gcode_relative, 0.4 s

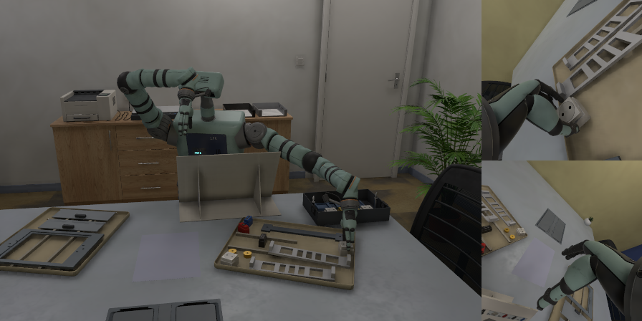R 486 4 383, 0 0 -100, 100 0 0, 81, tips 13 -10 103, 18 89 104, 3 90 105. L 647 592 42, 0 0 -100, -100 -9 0, 31, tips 13 -9 105, 13 -69 106, 5 -36 63. Base. Camera 1909 396 742, -94 -13 -31, -13 99 0

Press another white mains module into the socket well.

T2 G91 G1 X0.9 Y0.6 Z-2.2 A0.0 B0.0 C0.0 S21.4
T2 M100 (thumb) 0.0 -8.1 0.0
T2 M100 (index) 0.0 7.7 0.0
